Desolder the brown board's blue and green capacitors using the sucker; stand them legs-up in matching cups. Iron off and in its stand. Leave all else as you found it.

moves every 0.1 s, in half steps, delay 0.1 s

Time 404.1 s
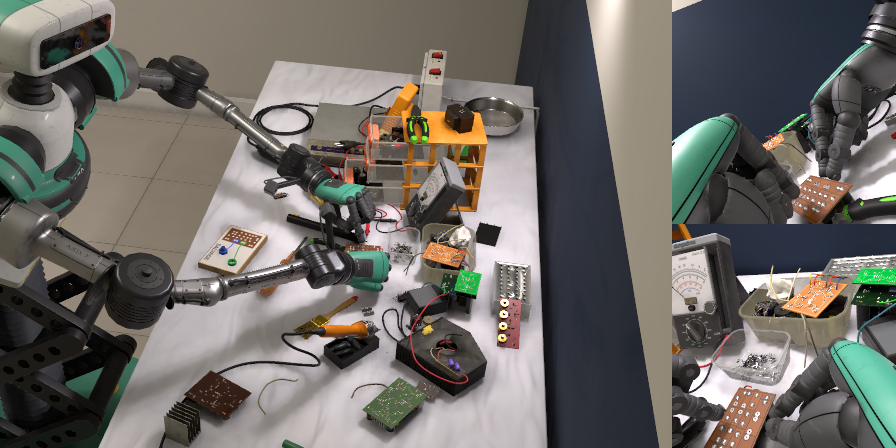C537 R529791611501564577600501499000t515538625i517550625m506544573r491541565l478540558e434744531 L525786625546575453439566544000t521456580i518452624m506457574r490460566l478462560e426748712

R498502501498502501500
hold
Rt500504499
Ri500501500
hold
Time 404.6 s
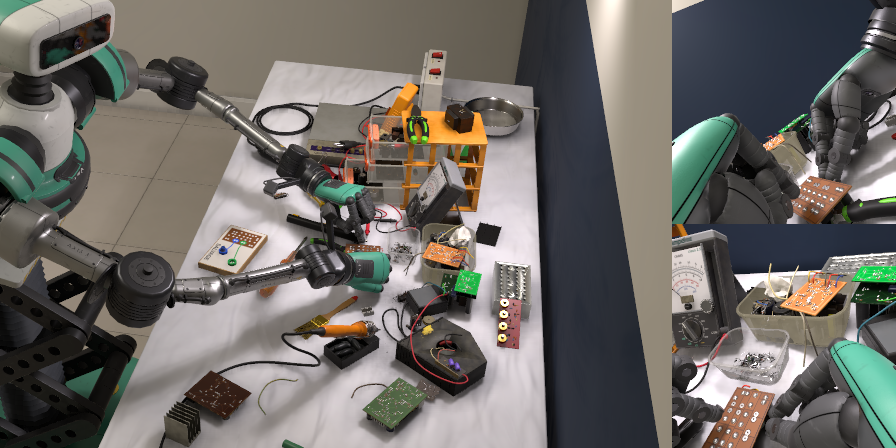C537 R529792612501565576600501497000t515538625i517550625m506544573r491541566l478539559e434744531 L525786625546575453439566544000t521456580i518452624m506457574r490460566l478462560e426748712

R500498500
Rt500503499
hold
hold
Rt500504499
hold
hold
hold
Rt500503499
hold
hold
Rt500504499
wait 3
R496504497504504498500t500503499 L503504492
R496508495507506497500 L505508487
R496510497508504498500 L504508489
R497508504 L503502496
R498506505500500500500t500504499r500500499e504496503
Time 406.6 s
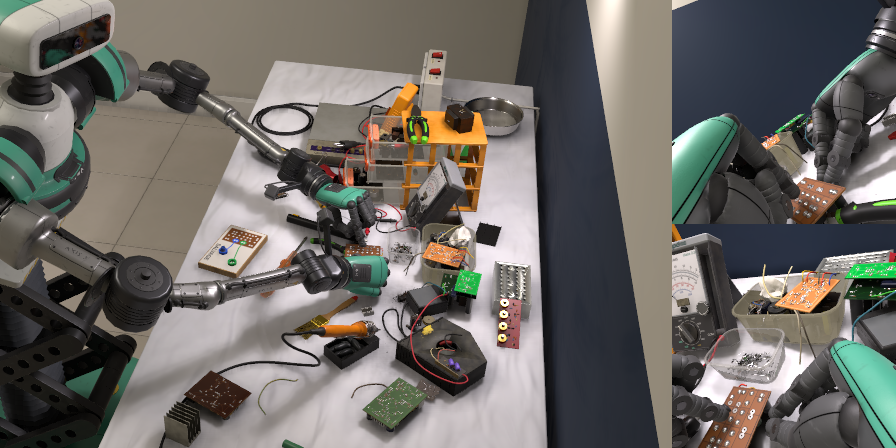C537 R529793611504562579600500495000t515538625i517550625m506544573r491541566l478539559e433745530 L526787623546575453439566544000t521456580i518452624m506457574r490460566l478462560e427749710

hold
Rl500500499
hold
Rt500503499
L500500500
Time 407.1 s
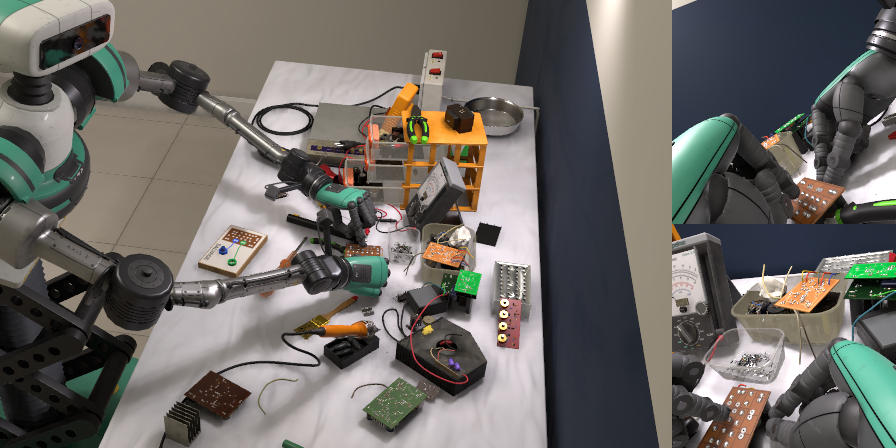C537 R529793611505562578600499494000t515538625i517550625m506544573r491540565l479539558e434744530 L526787623546575453439566544000t521456580i518452624m506457574r490460566l478462560e427749710

L500504500
L500508500
Rt500504499m500500499 L500510500
L500510500
L500512500
R500500500500500500500 L500500500
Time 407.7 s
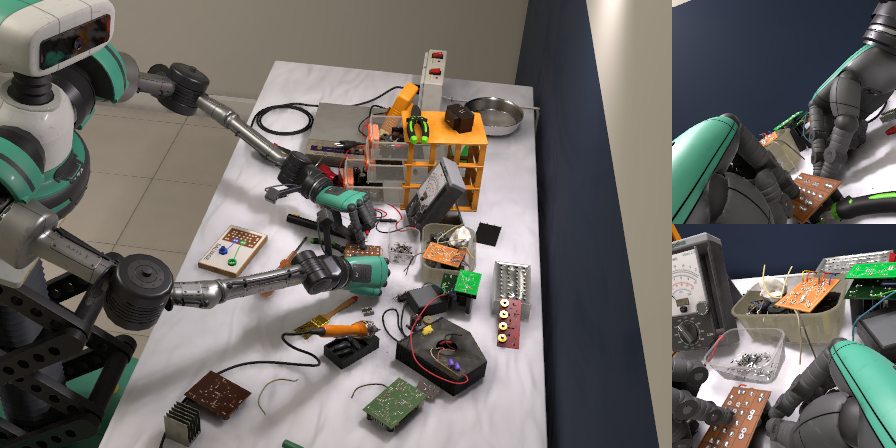C537 R529793611505562578600499495000t515538625i517550625m506544573r491540565l479539558e434744530 L526789623547575453439566544000t521456580i518452625m506457574r490460566l478462560e426751709

Rt500503499
Li500501500
hold
Rt500504499
Li499501500
hold
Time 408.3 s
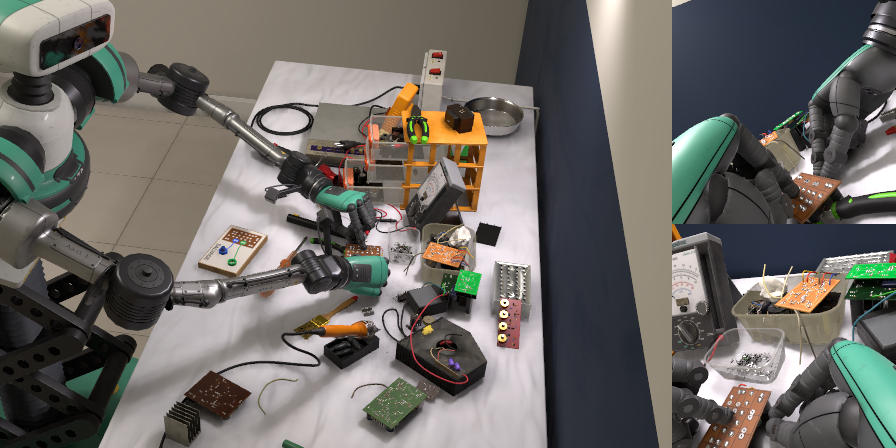C537 R529793611505563578600499495000t515538625i517550625m506544573r491540565l479539558e434744530 L526788623546575453439566544000t521456580i517452625m506457574r490460566l478462560e426751709

hold
R499500503t500503499
R500500504i500502500
R501500506
R500500509i500501500 Li499499500
R500500509t500504499
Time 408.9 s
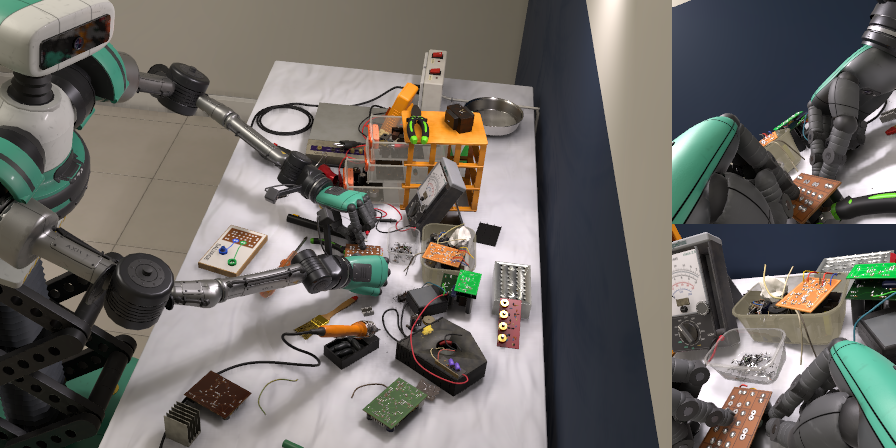C537 R530793612505563578600499494000t515538625i518550625m506544573r491540565l479539558e434744530 L526788623546575453439566544000t521456580i517453624m506457574r490460566l478462560e426751709

hold
R499500503 Li499498501
hold
Rt500503499i500502500
hold
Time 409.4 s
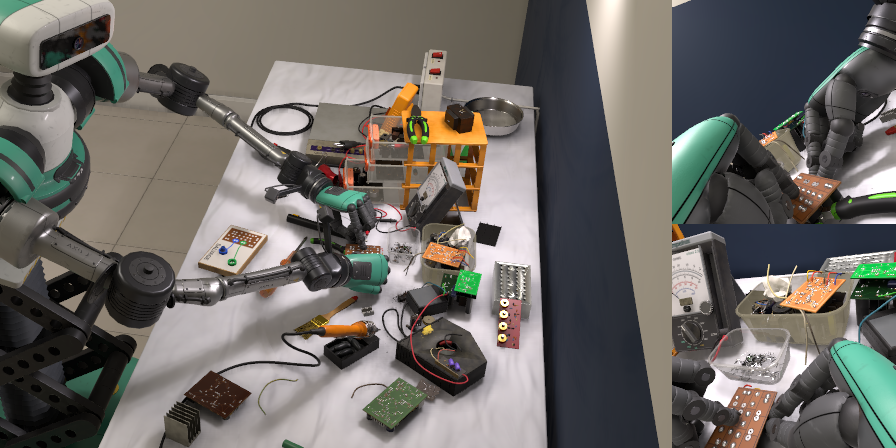C537 R530793613505563578600499495000t514538625i518550625m506544573r491540565l479539558e434744531 L526788623546575453439566544000t521456580i517452625m506457574r490460566l478462560e426751709

hold
R501502502 Li500501500
Rt500504499i500501500
Rm500500499r499500499
hold
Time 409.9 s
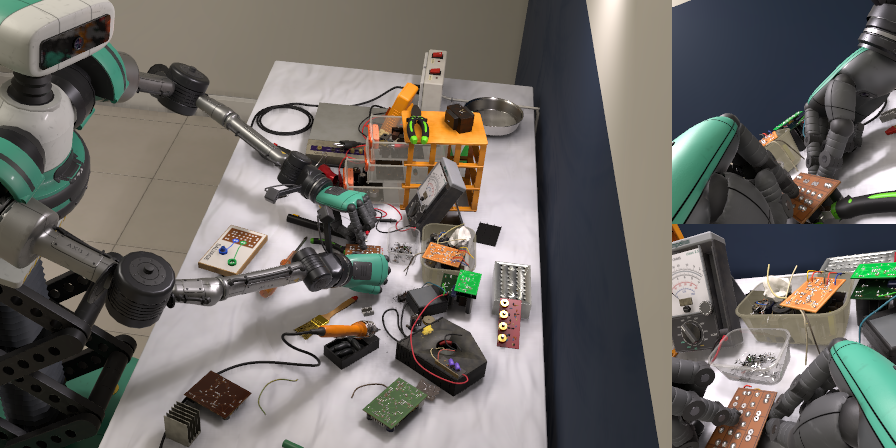C537 R530793613505562578600499494000t514538625i518550625m506544573r491540565l479539558e434744531 L526788623546575453439566544000t521456580i517452625m506457574r490460566l478462560e426751709

Ri500502500
hold
Rt500503499
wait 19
Li499499500
hold
hold
R498498501489500501500 Li499498500
R498496501480500501500 Li499497501
R498496501485500501500l500500499
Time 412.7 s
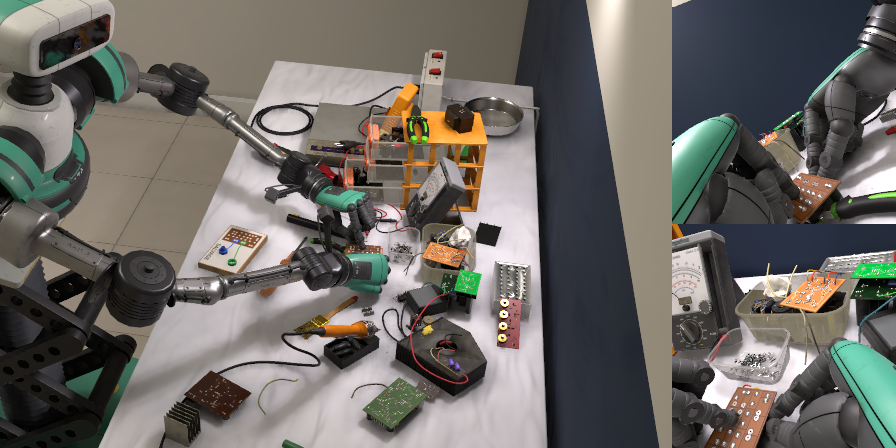C537 R530793613505565576600499494000t514538625i518549625m506544572r490540564l479539558e435742531 L526788623546575453439566544000t521456580i517453624m506457574r490460566l478462560e426751709

R499500503
R500500504 L500500500
Rl501500500 Li500500499
hold
Li500500499
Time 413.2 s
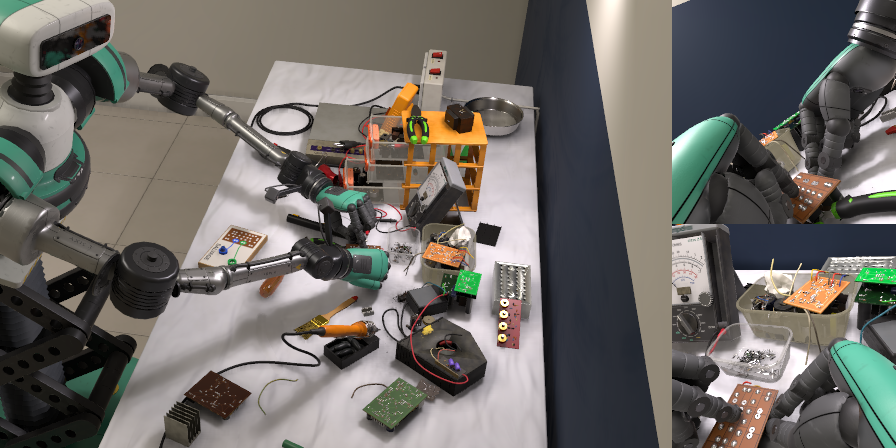C537 R530793613505570571600499494000t514538625i518549625m506544572r490540564l478539557e436739532 L526788623546575453439566544000t521456580i517451625m506457574r490460566l478462560e426751709

hold
Li500501500
hold
Li500502500
hold
R501500502
Li500502499
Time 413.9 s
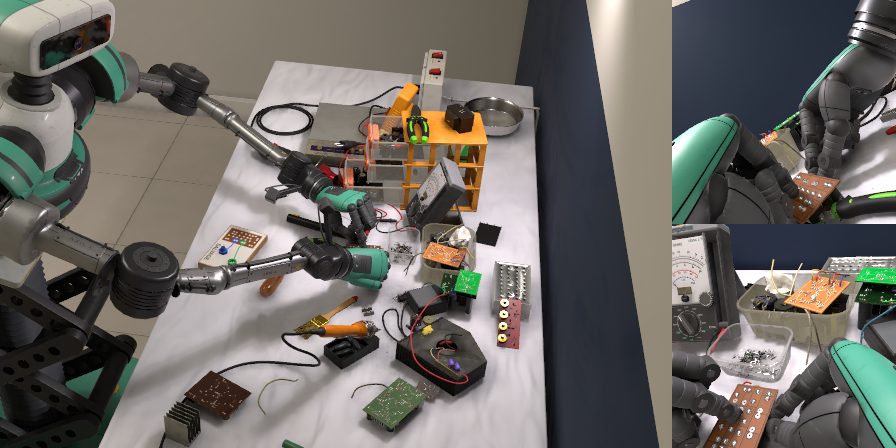C537 R530793613505570571600499495000t514538625i518549625m506544572r490540564l479540557e436739532 L526788623546575453439566544000t521456580i517452624m506457574r490460566l478462560e426751709

Li500504499
Li500502499
hold
Li500501500
hold
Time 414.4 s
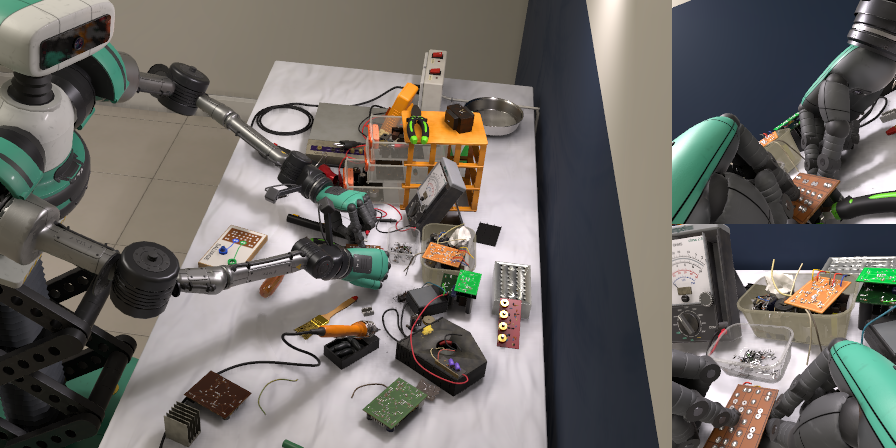C537 R530793613505570571600499494000t514538625i518549625m506544572r490540564l479540557e436739532 L526788623546575453439566544000t521456580i518454624m506457574r490460566l478462560e426750709

hold
Li500499500
hold
Li500501500
Li500501500
hold
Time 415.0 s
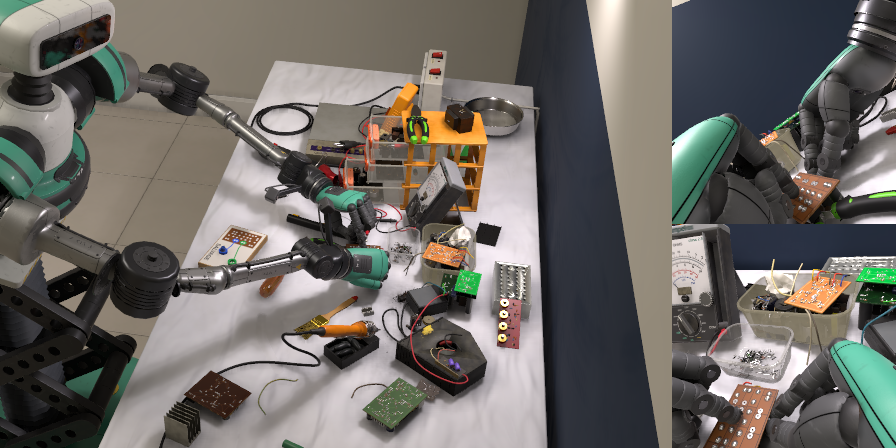C537 R530793613505570571600499494000t514538625i518549625m506544572r490540564l479540557e436740532 L526788623546575453439566544000t521456580i517452624m506457574r490460566l478462560e426751709

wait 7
Li499500500
hold
hold
hold
hold
hold
hold
R498500501
R496502502501500502500
R496502502
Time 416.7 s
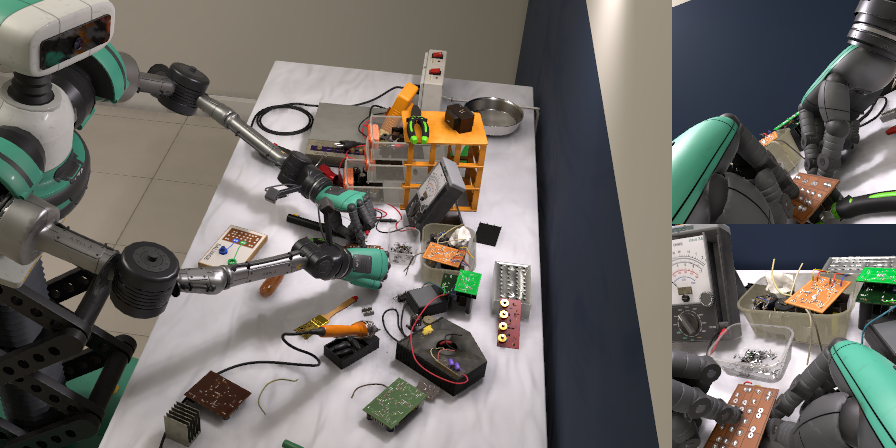C537 R529793613505570571600499495000t514538624i518550625m506544572r490540564l479540557e436740532 L526788623546575453439566544000t521456580i517452625m506457574r490460566l478462560e426751709

Rt500503499
R497502504i500501500
R498502505
Rt500503499m500500499
Rr500500499
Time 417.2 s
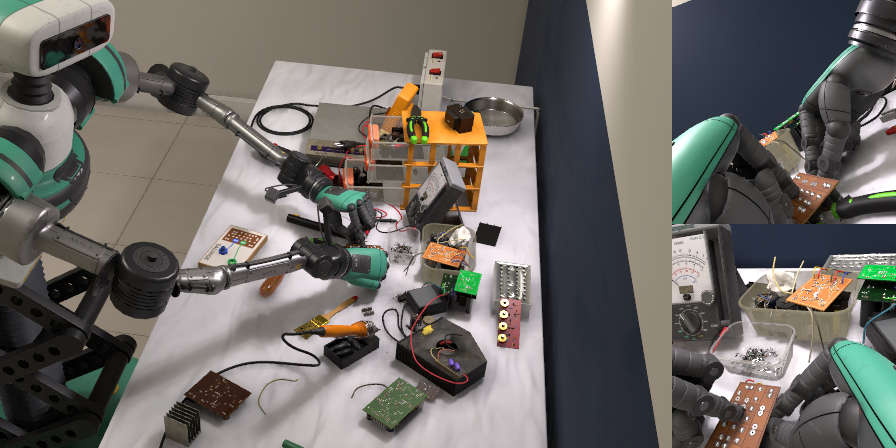C537 R529793614504570572600500494000t515539624i518550625m506544572r490540564l479540557e436740532 L526788623546575453439566544000t521456580i517452625m506457574r490460566l478462560e426750709

hold
Rt500504498i501500499m500500499l500500499
Rr500501499
Ri500501499m500500499r500501498l500500499
R501500502m500500499l500500499
Rm500500499
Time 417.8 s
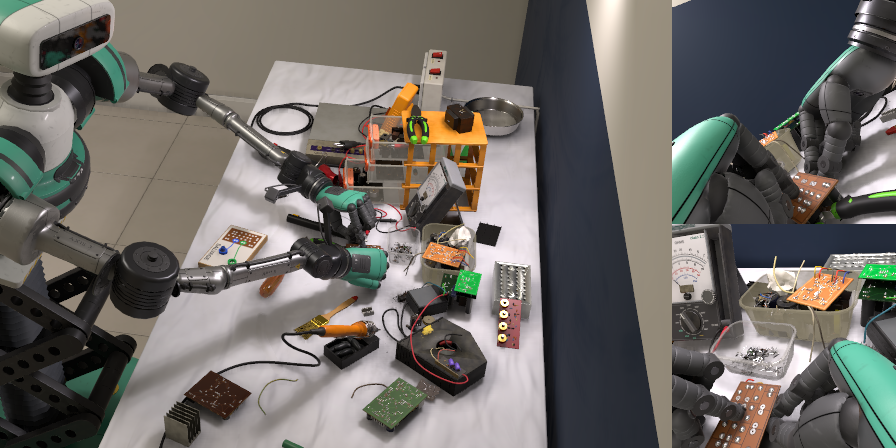C537 R529794614504570572600500494000t515539624i519549625m506544570r490541562l478540556e436740532 L526788623546575453439566544000t521456580i517452625m506457574r490460566l478462560e426750709

Rm500500499r500500499
Rm500500499l501501499
R500498496 Li499500500
R498496487498500501500t500504499i501501500 Li499500500
R498488481496500502500t499502499i500503500 L501500502i500501500
R495478485495500503500t499496500i499509501m500500503r500500502l500500502 L500502504
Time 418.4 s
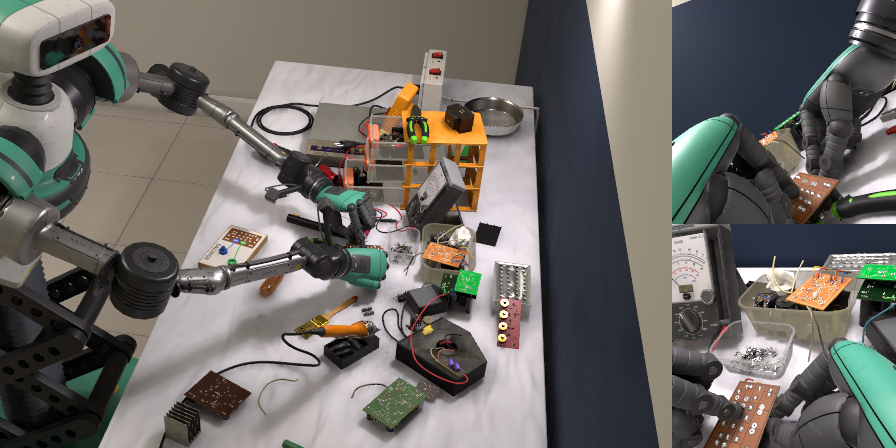C537 R529793613504570571600500495000t515538624i518549625m506544569r490541561l479540555e436739532 L526788623546575453439566544000t521456580i517452625m506457574r490460566l478462560e426751709

R496480491t500491500i498515501m500500505r500498503l500500503 L501502506
Rt500490500i498517501m500500505r500498504 L501502506
Rt500494500i498510499r500499503 L501504506
Ri499504499l500499501 L501504506
Rt500501501r500501501 L499504507
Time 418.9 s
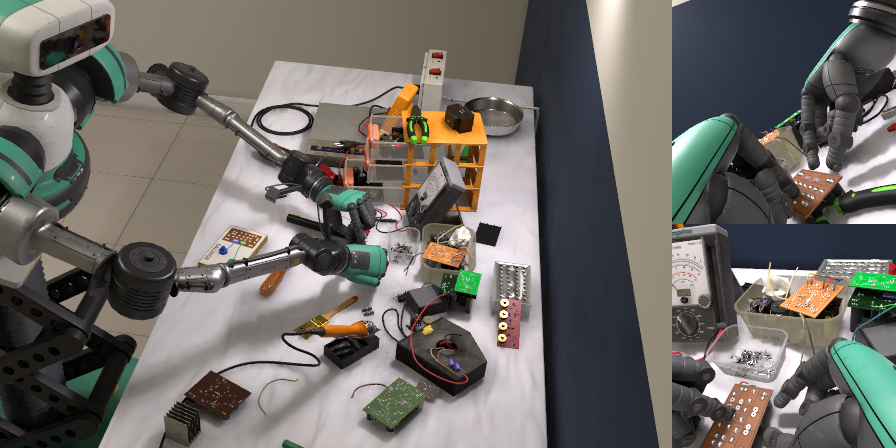C537 R528790611503572570600501494010t514529624i516565626m506544574r490539565l478540558e436737529 L526789624546575453439566544000t521456580i517452625m506457574r490460566l478462560e426750710

Rr500501501 L500504509
Rt500502500i499500500l501500501 L502506508
Rl501500501 L501506506
Rt501501500 L501506506
Rt501501500 L501508506
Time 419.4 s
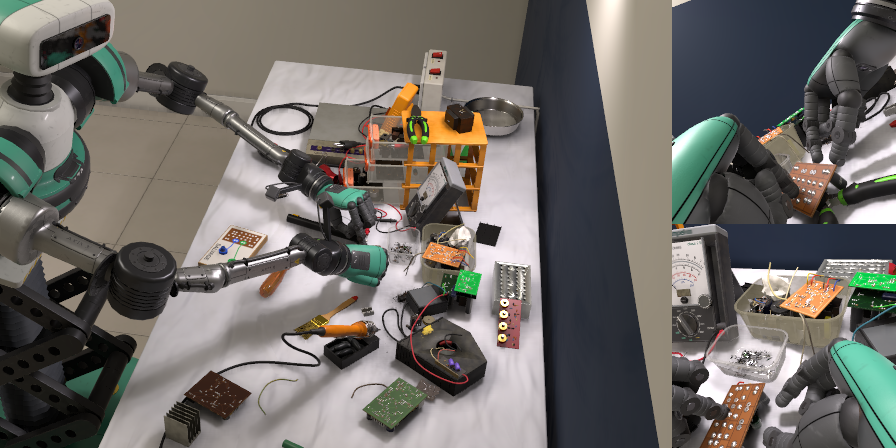C537 R528790611503572570600501494009t514530624i515565625m506544574r490540566l479540559e436737529 L526789626547575452439566544000t521456580i517451625m506457574r490460566l478462560e425750710

L502508508
L502508508i500502499
L500508504i500503499
hold
Li500504499
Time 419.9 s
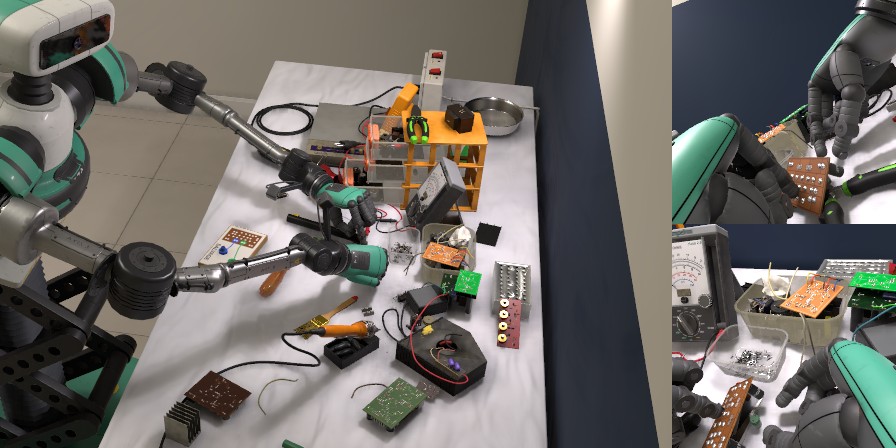C537 R528790611503572570600501495008t515531624i515565625m506544574r490540566l479540559e436737529 L526790628547575453439566544000t521456580i517451625m506457574r490460566l478462560e425751711

Li500503499
hold
Rt500501500
R499498498499500498500 Li500499500
hold
